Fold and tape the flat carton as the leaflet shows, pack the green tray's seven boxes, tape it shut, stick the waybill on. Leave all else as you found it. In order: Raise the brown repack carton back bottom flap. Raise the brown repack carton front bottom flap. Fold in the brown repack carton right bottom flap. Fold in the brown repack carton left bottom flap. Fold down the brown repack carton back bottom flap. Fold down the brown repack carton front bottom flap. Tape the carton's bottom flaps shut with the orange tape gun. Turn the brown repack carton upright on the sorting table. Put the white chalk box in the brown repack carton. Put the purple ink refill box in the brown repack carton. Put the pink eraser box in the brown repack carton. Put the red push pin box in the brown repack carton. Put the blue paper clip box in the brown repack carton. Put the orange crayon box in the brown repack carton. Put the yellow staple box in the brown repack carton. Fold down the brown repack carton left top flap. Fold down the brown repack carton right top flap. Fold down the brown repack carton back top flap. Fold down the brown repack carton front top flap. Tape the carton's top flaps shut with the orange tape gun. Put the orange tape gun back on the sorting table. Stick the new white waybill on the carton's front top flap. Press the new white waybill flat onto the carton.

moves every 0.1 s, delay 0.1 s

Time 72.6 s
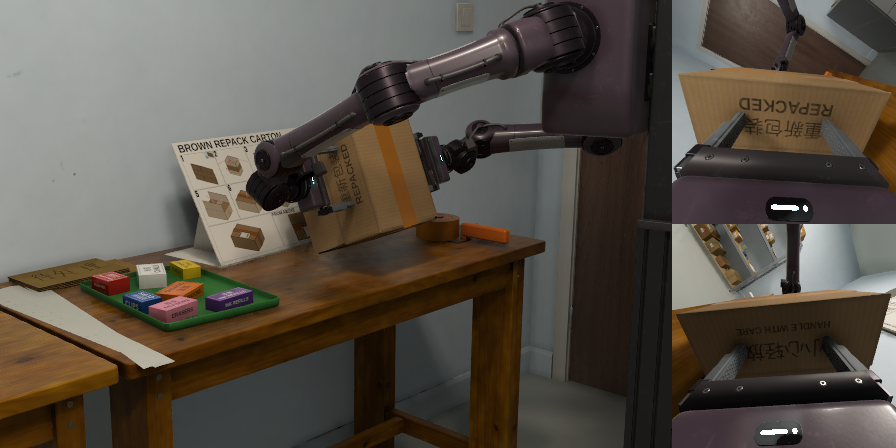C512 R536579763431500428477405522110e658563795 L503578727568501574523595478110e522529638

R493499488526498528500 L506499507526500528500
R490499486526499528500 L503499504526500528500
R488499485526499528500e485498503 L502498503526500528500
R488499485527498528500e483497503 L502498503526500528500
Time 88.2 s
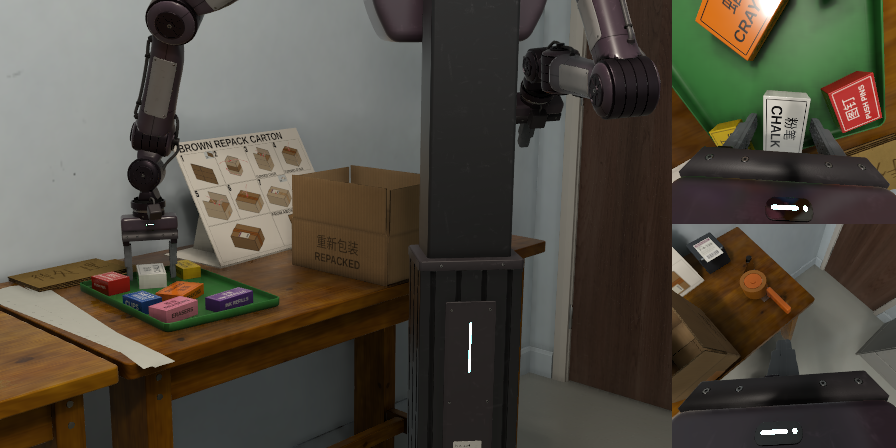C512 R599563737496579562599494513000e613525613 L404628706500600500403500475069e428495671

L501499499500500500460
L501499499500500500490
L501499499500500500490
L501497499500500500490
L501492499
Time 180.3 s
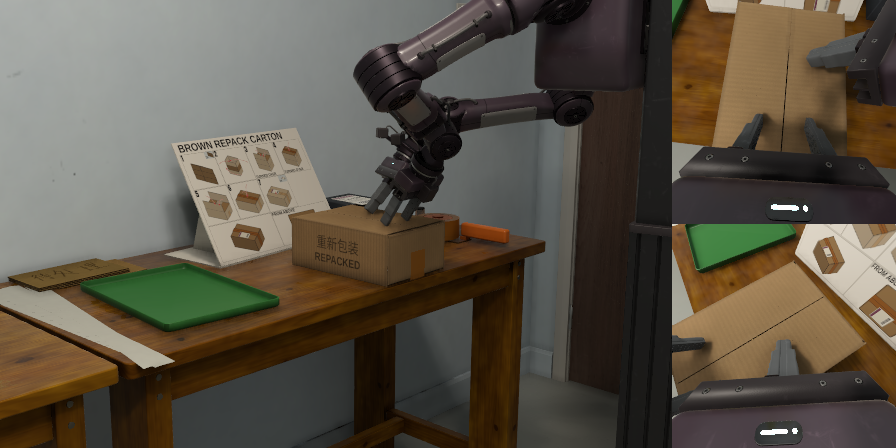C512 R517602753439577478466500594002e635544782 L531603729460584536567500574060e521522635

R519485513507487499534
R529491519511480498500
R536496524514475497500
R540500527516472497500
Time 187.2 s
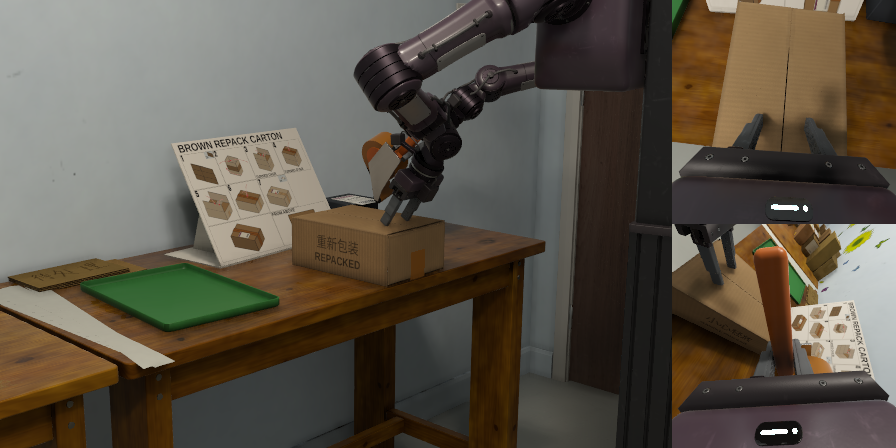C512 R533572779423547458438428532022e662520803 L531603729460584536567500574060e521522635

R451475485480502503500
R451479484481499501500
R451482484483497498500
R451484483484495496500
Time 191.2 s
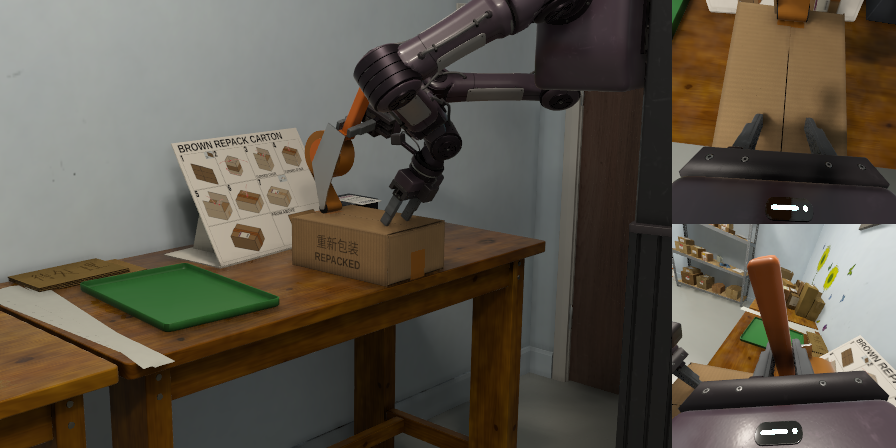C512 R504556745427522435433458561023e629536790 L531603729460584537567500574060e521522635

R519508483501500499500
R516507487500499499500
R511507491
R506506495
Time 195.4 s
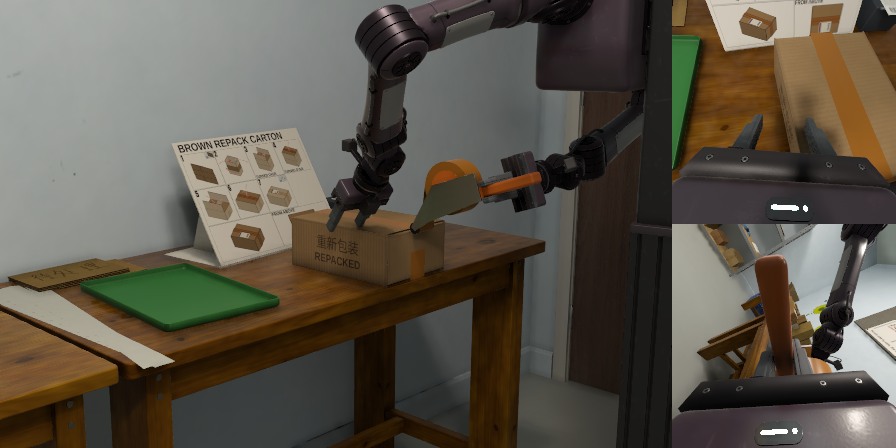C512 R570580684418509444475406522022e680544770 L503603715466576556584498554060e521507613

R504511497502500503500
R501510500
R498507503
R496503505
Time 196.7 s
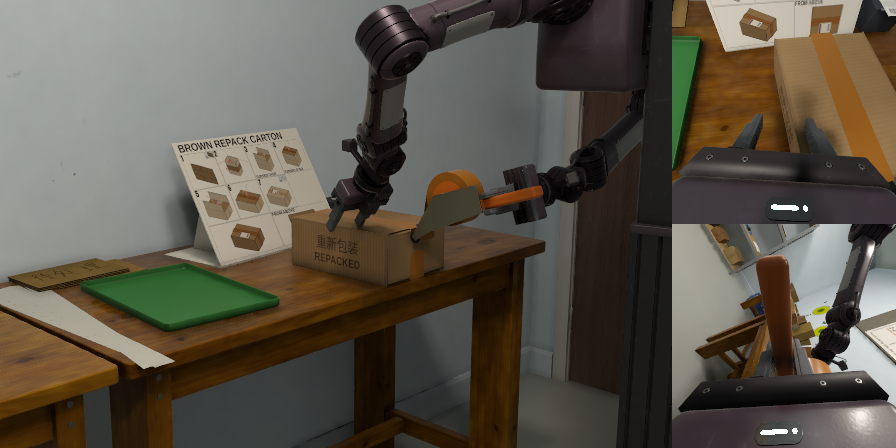C512 R571585684418508444477405521022e679546769 L503603716466575556584498554060e521507613

R496503505
R496508505
R495511506501501502500
R492503509498501498500
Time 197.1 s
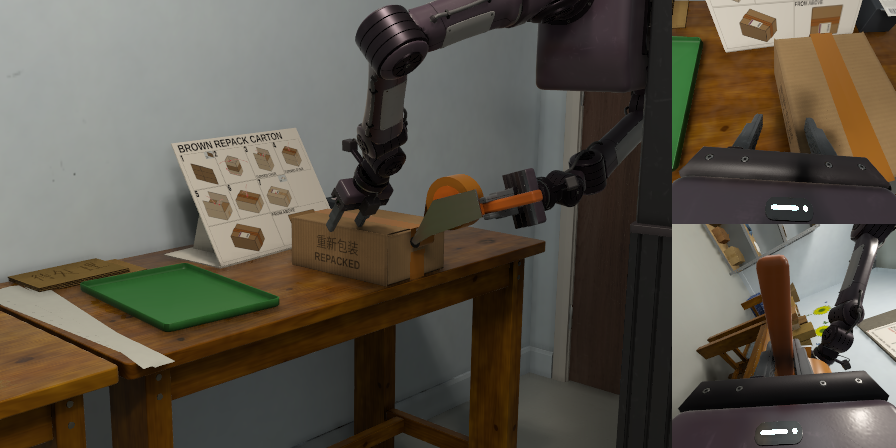C512 R571588684418508444476405522022e678546768 L503603716466575556584498554060e521507613

R488492512495500494500
R485483514493500492500
R484479515492501491500
R483478516491501490500
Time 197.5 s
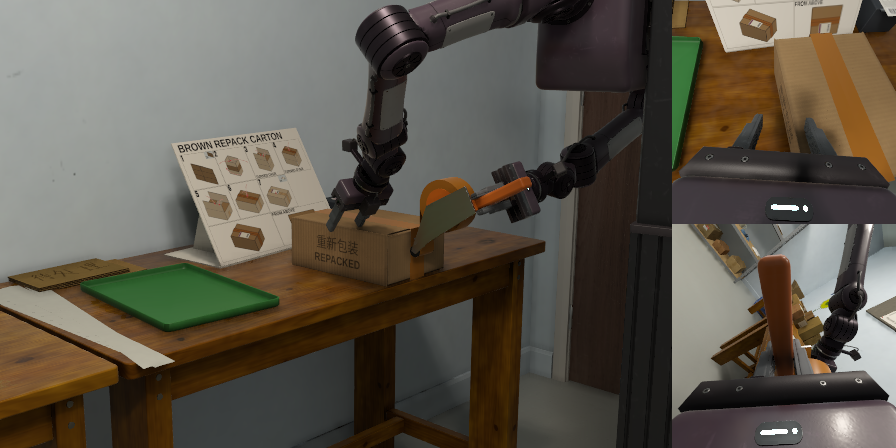C512 R567585688419512442463413533022e678545770 L503603716466575556584498554060e521507613

R483479517491500490500
R482480517491500490500e490496514
R482482517491501490500
R485485515492501492500
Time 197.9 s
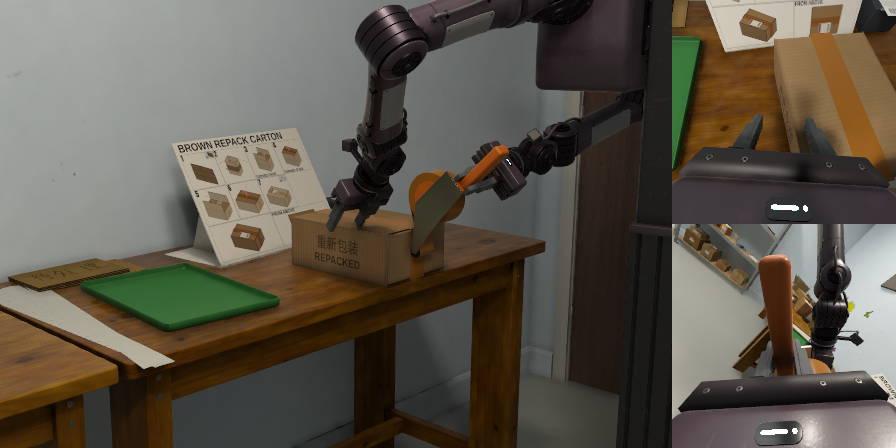C512 R560576694422518440447429547022e675544775 L503603716466575556584498554060e521507613

R489489511495500496500
R494493506499500499500
hold
hold
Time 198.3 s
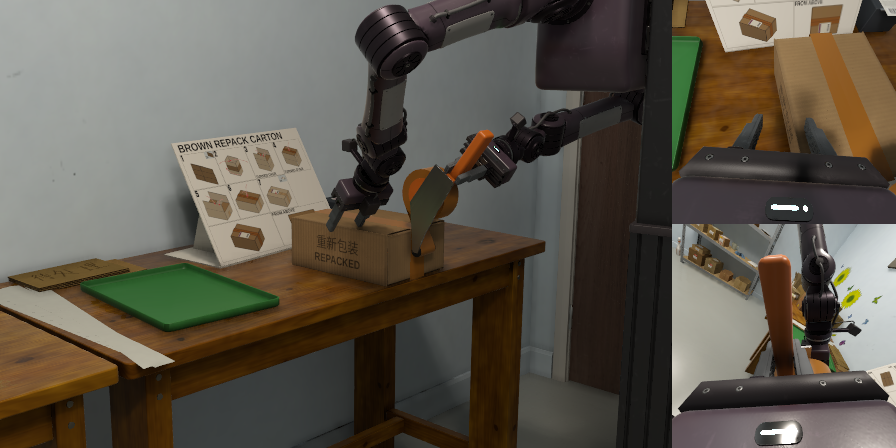C512 R556573697424520438441439553022e673543778 L503603716466575556584498554060e521507613

hold
R502496501 L501506498
R507494499 L500501496
R515492496502499501500 L499493493
R523492493502497498500 L497485489498498501500
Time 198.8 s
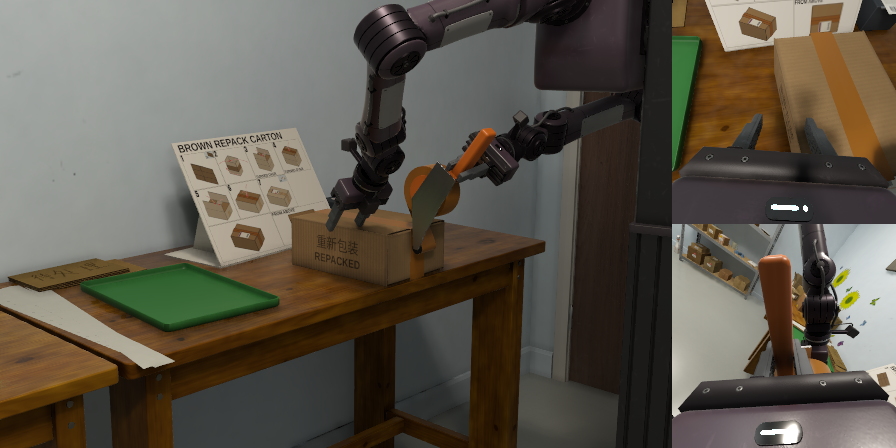C512 R558572697424520439442437552022e674542778 L503602715466576555584499554060e521507612

R529493496504492495500 L498481485499497501500
R533497502506486491500 L498485479499497500500e505486485
R534500513508482489500 L498490476499496499500
R535504523510480488500 L498493474499495499500
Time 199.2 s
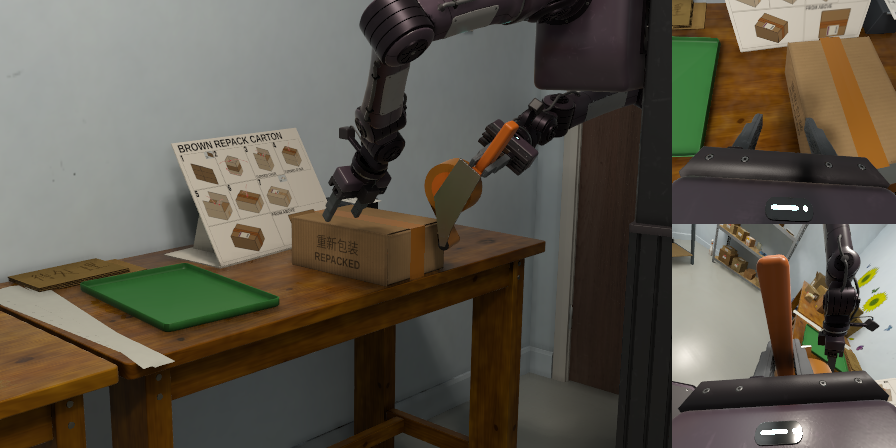C512 R571570696437533430428442538022e677535785 L501596707464577552582500557060e523502606

R535507533511480490500 L498493473499495500500
R534509540512481494500 L498492472500496500500
R530512545513482498500 L498492472500495499500
R524514549514484502500 L499493471499495499500
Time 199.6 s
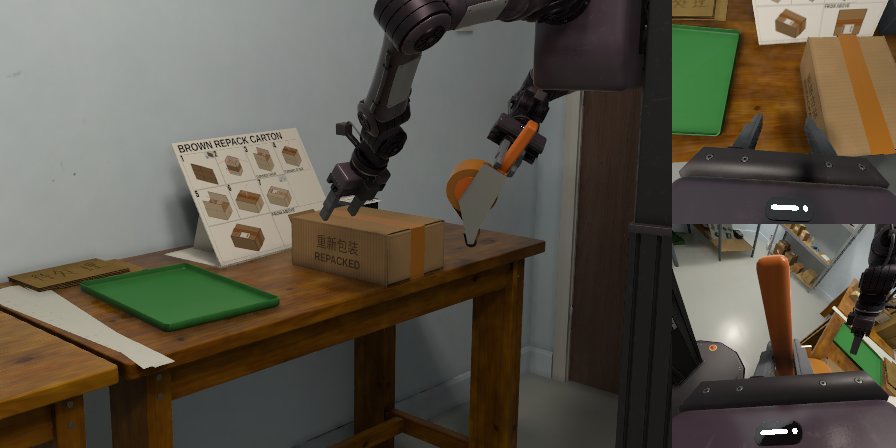C512 R586573712465552422414450505022e675520798 L500593695461578549578499563060e528497596

R517518553515487505500 L498493472499495500500
R511521554517489507500 L498493472499495500500
R506523554519490508500 L498493472499495499500
R502525553520491509500 L498493472499495499500
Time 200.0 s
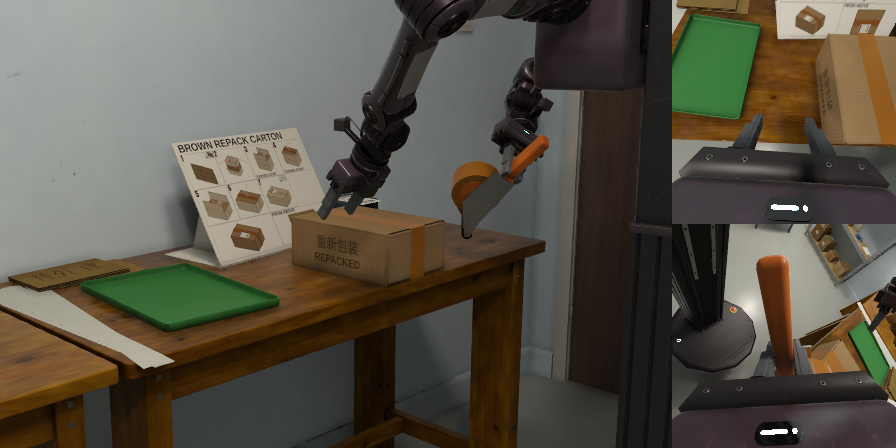C512 R593582734475568431419446476022e677509802 L499589683458579544572500569060e535492588

R498528552522493509500 L499494472500496499500
R495529552524494509500 L499494472500496499500
R493529551524495508500 L498493471499495499500
R491530551525496506500 L498493471499495500500
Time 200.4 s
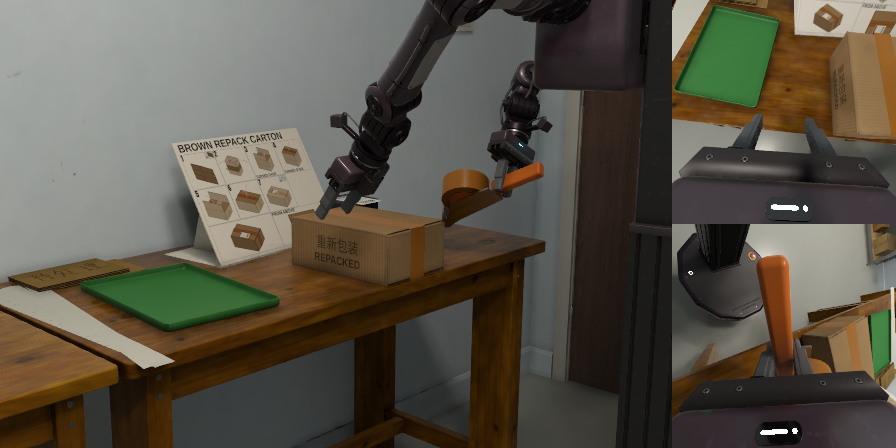C512 R591595757472584454430449450022e678506803 L497587670456580541567499574060e543487581

R489530551525497504500 L498493472499495500500
R488530550524498503500 L498493473499495499500e520492489
R489530549524499500500 L498493472499495499500
R490529548523500497500 L499493472500496499500
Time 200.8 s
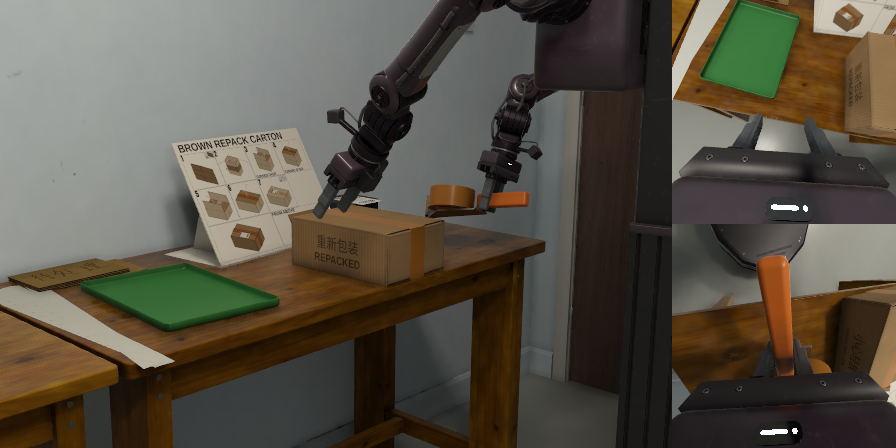C512 R587609780471595485434469431022e675510803 L496584658454581536561500579060e552482576

R490528545520501495500 L499494473500496499500
R491528540517502494500 L499495476499496500500
R493525530512502496500 L499496482499497500500
R496522519508501498500 L500497489
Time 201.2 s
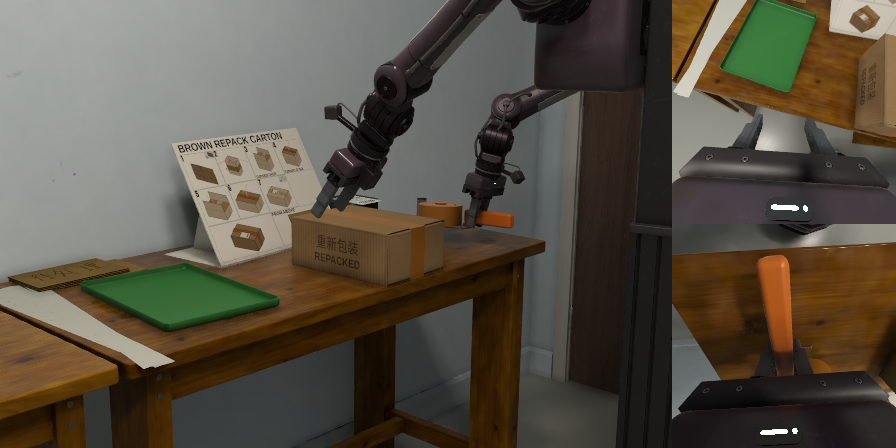C512 R583622799481597511432495427022e666521801 L495581647453582533557500582060e561478573

R499517509 L500498494500499500500
R500512502502501501500 L501499498
R501507500
R500503499
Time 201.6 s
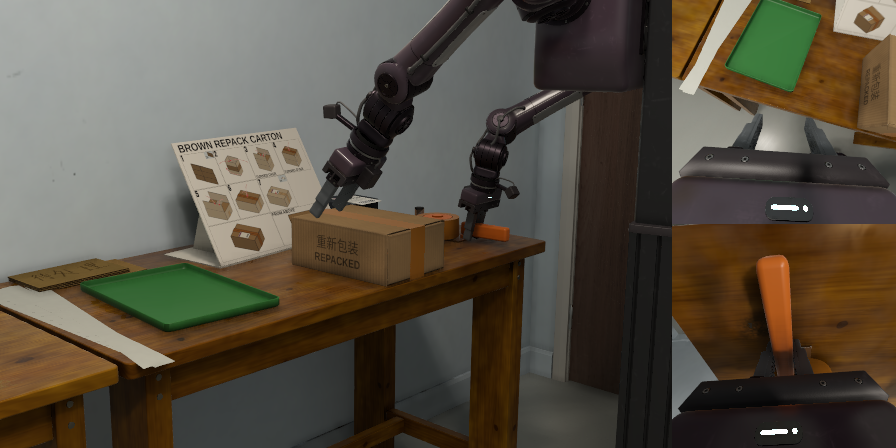C512 R582630803483597517431500427022e662525799 L495581645453582532556500583060e563477572

hold
hold
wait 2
L500499501
hold
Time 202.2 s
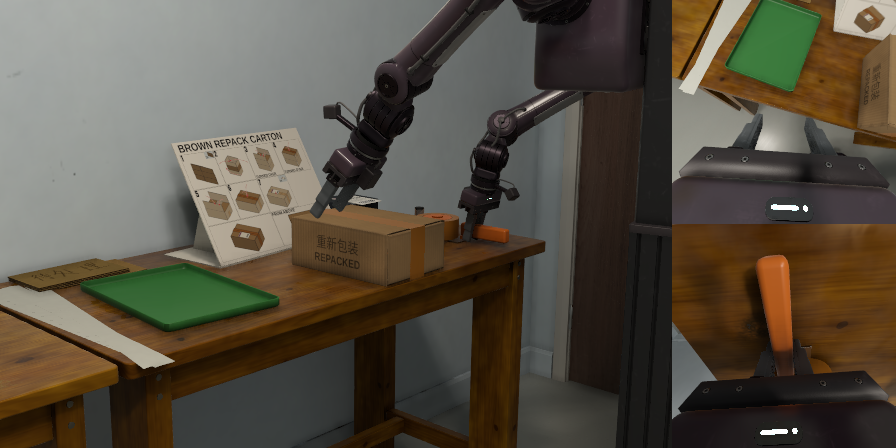C512 R582630802482597517431500428022e662526799 L495581645453582532556500583060e562477572

hold
hold
R501498500
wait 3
R500500500500500500540
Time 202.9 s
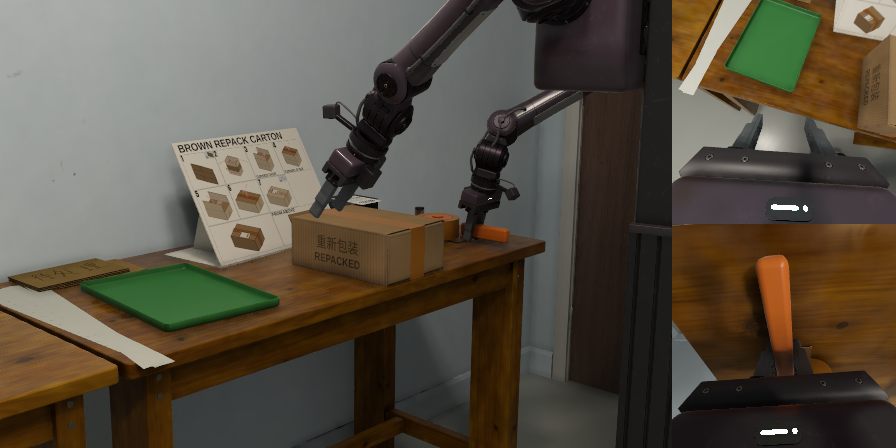C512 R582630802483597517431500428022e662526799 L494581645453582532556500583060e562477573

R500500500500500501540
R501500500500500501540
R501500500500500500540
R501500500500500500538
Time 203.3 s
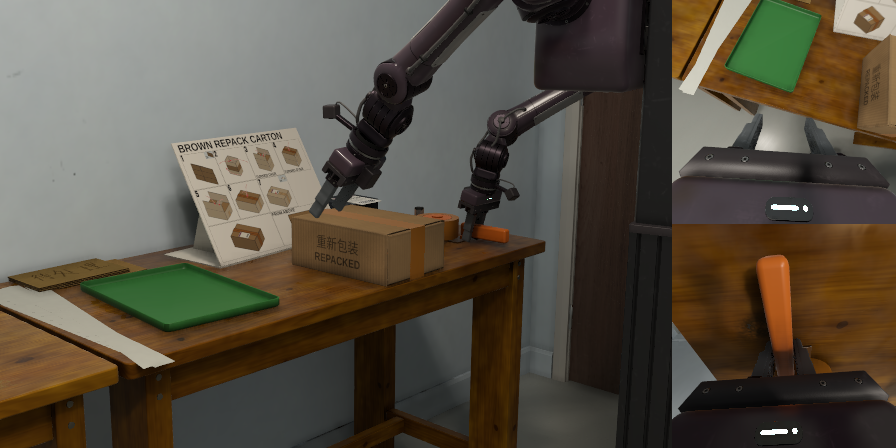C512 R582630803482597517431500428033e662526799 L494581645453582532556500583060e562477573

hold
hold
R501499499
R501498499
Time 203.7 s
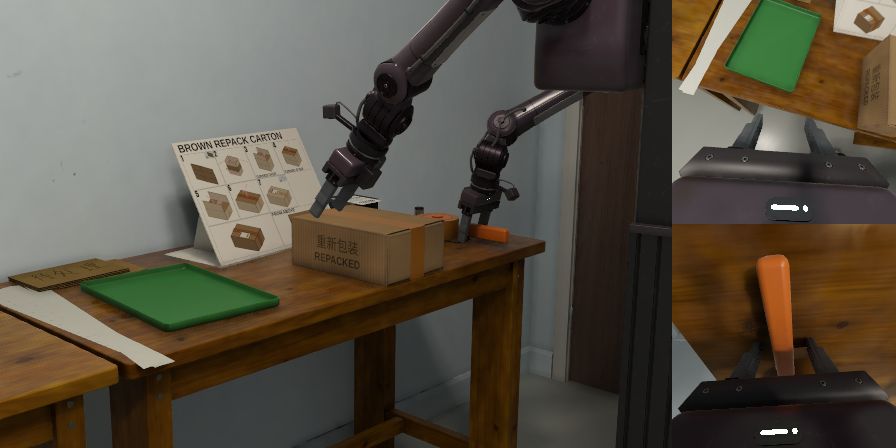C512 R582630803482597517431500428064e662526799 L494581645453582532556500583060e562477573

R501494500
R501487500499500499500
R500477500
R497468500500501501500
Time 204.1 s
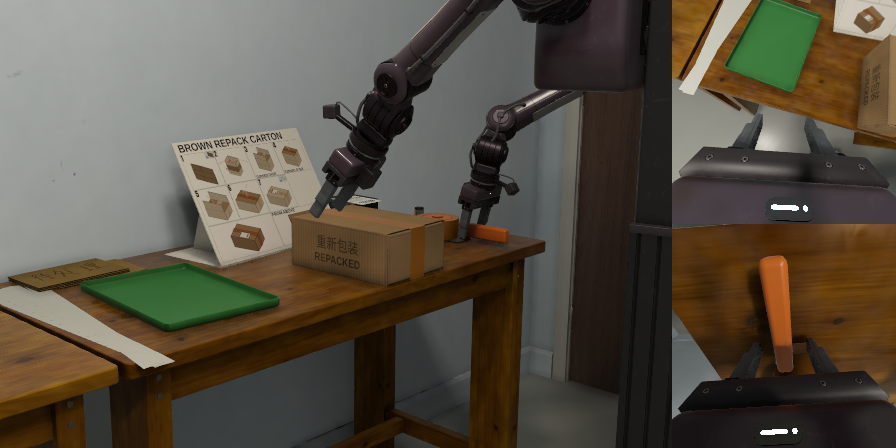C512 R582626802483597516431500427064e662525800 L494581645453582532556500583060e562477573

R491462499501504503500
R483458499502509505500
R474456499504516509500
R468457500507522512500
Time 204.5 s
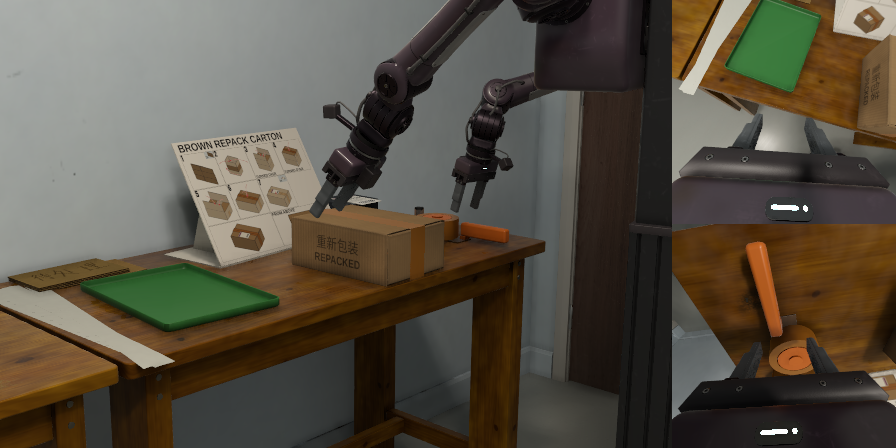C512 R576609802479595521424497435064e663520802 L495581645452582532556500583060e562477573

R466461501509526513500
R467467502511528514500
R470474504512529516500
R471481507512529517500
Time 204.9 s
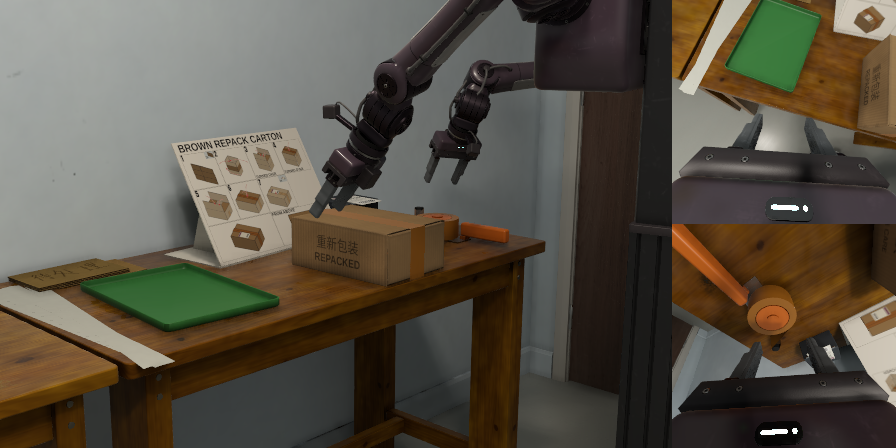C512 R561593803472585544406486468064e655526800 L494581645453582532556500583060e562477573

R471488510510529518500
R470495513507528520500
R469504519504525524500
R468511526499520527500
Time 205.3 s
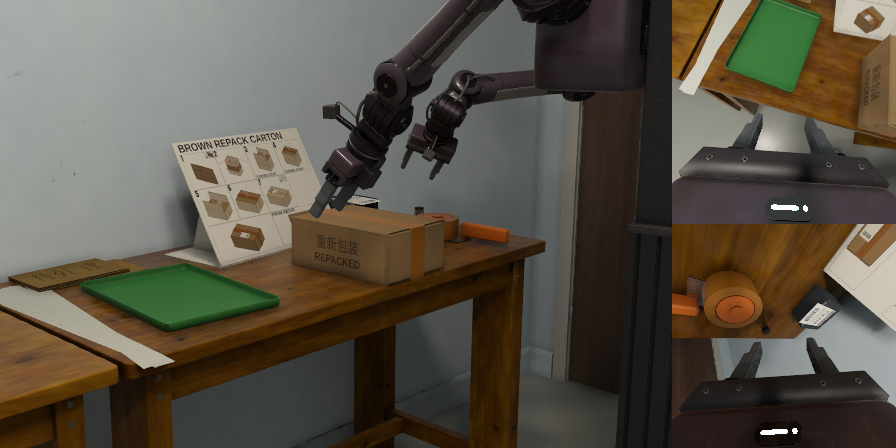C512 R547589808474570566409460507064e643531797 L494581645453582532556500583060e562477573

R469517532492515528500
R470520533487510529500
R472521533484506528500
R476518529484502525500
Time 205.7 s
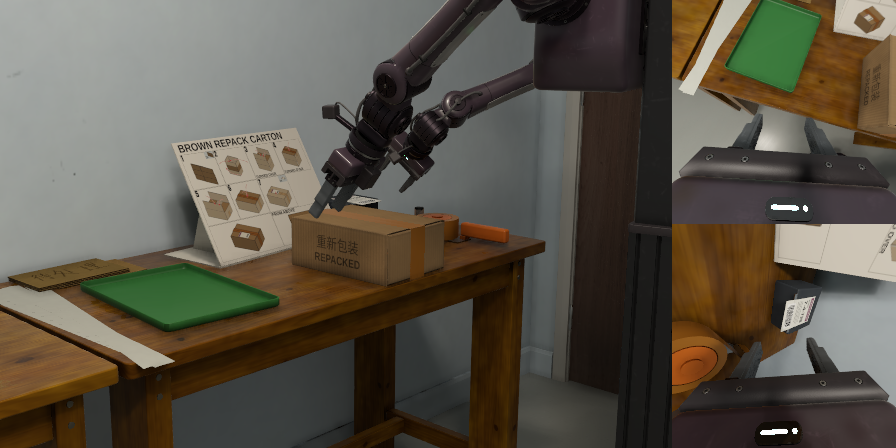C512 R533597821461565565437430533064e635523802 L494581645453582532556500583060e562477573

R484512521487499518500
R491507513492499511500
hold
R501500502499499501500
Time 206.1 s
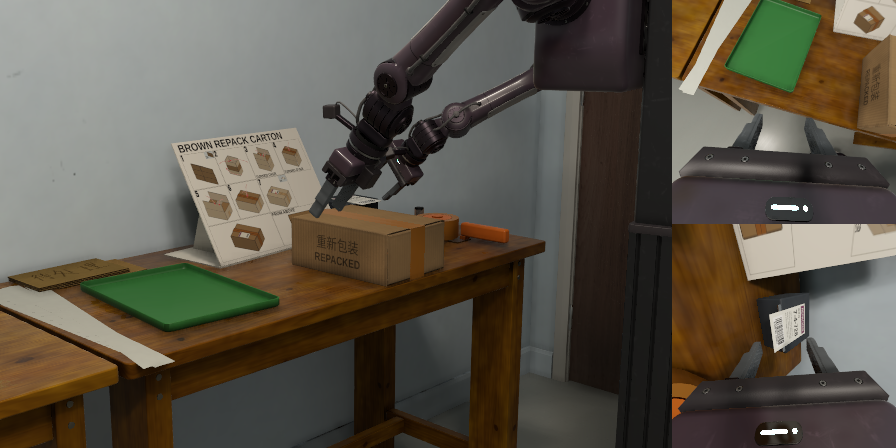C512 R526602829447564555455423546064e636524801 L494581645453582532556500583060e562477572

R501499501
hold
R500500501
R498503504
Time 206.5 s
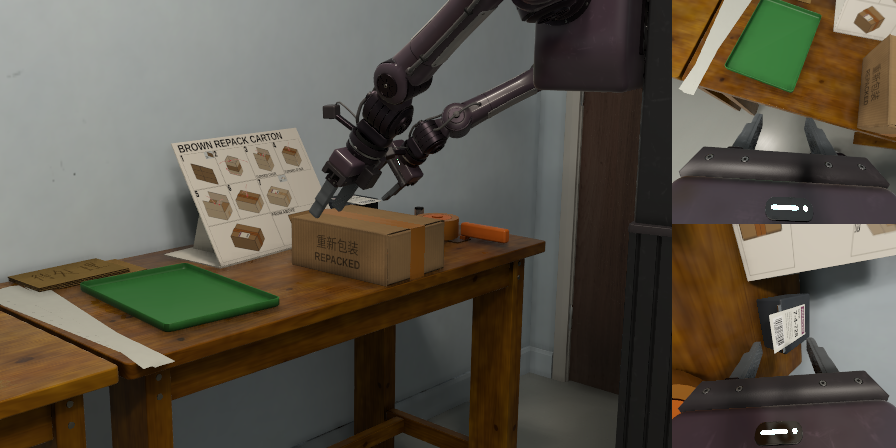C512 R526602829446565554454424546064e636524801 L494581645453582532556500583060e562477573

R494506506
R492508509
R491510510e483502494
R491511510
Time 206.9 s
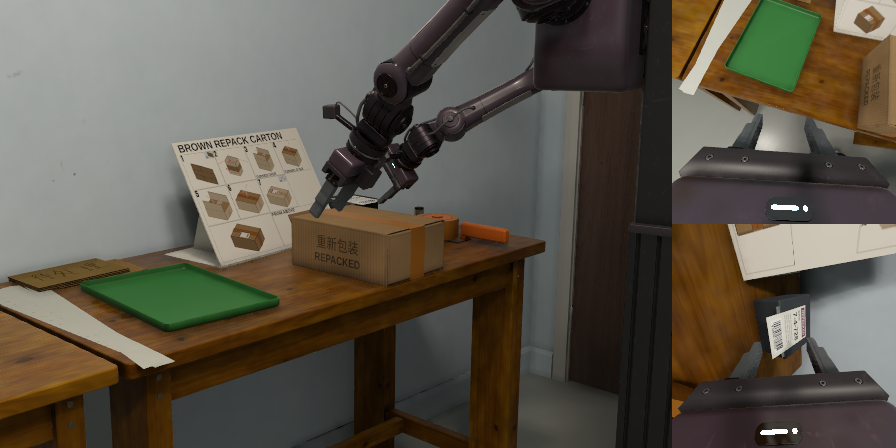C512 R523605833446564554454424545064e632525800 L494581645453582532556500583060e562477573

R492510509
R495507506
R497504504
hold
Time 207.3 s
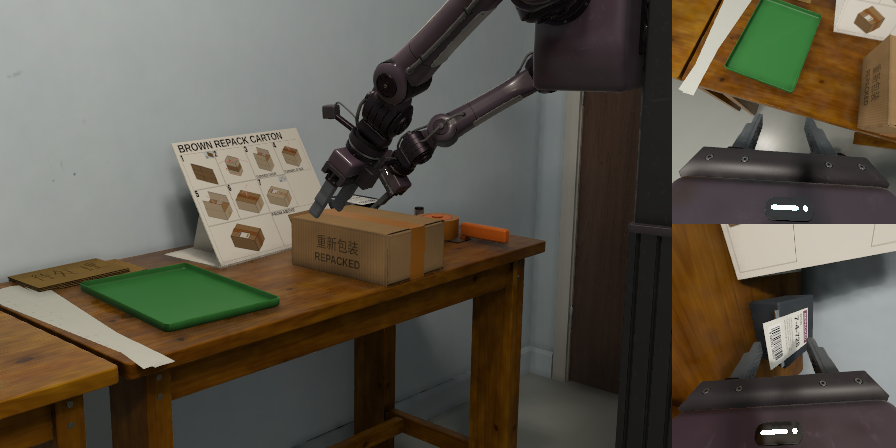C512 R519609836446564554454424545064e626526797 L494581645453582532556500583060e562477573

hold
hold
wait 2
R503499501
hold
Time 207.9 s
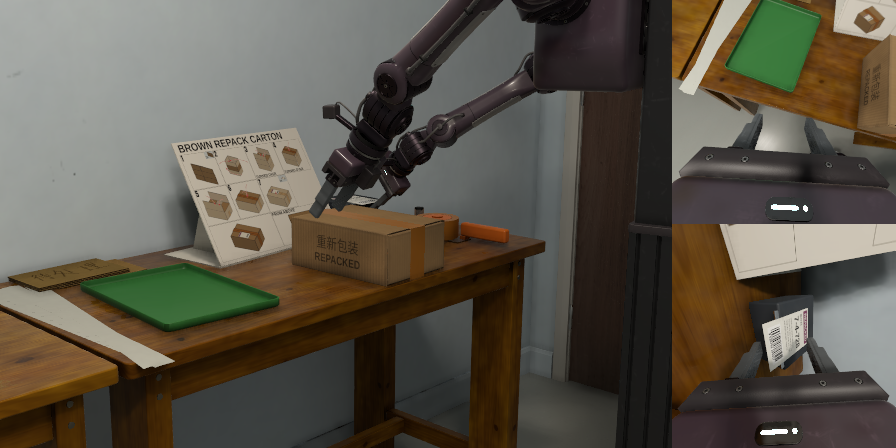C512 R519609837446564554454424545064e625526796 L494581645453582532556500583060e562477572

hold
hold
R501500500500500500460
R501500500500500500460
R501499500500500501460
